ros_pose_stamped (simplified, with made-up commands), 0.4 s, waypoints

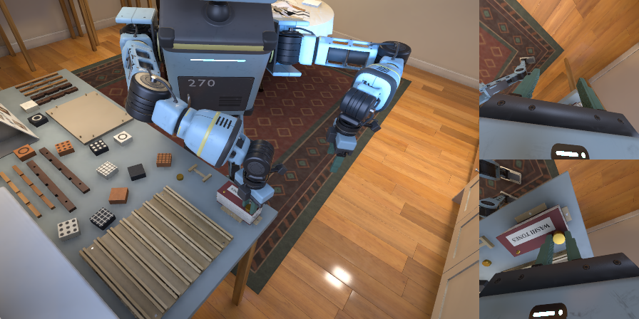R 519 77 69, -1 0 -100, 83 55 -1, 23. L 419 349 157, 1 0 -100, 97 -25 1, 73. Base. Camera 993 -69 767, -69 14 -71, 12 99 8
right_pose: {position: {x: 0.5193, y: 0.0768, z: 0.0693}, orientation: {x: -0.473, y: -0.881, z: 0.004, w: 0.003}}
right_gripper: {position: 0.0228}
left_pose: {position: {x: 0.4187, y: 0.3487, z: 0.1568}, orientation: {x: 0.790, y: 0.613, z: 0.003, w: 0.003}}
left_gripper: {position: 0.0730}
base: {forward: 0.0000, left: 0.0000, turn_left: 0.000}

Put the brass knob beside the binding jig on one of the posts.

right_pose: {position: {x: 0.5193, y: 0.0773, z: 0.0682}, orientation: {x: -0.820, y: -0.573, z: 0.004, w: 0.002}}
right_gripper: {position: 0.0130}
left_pose: {position: {x: 0.4190, y: 0.3489, z: 0.1566}, orientation: {x: 0.790, y: 0.613, z: 0.003, w: 0.003}}
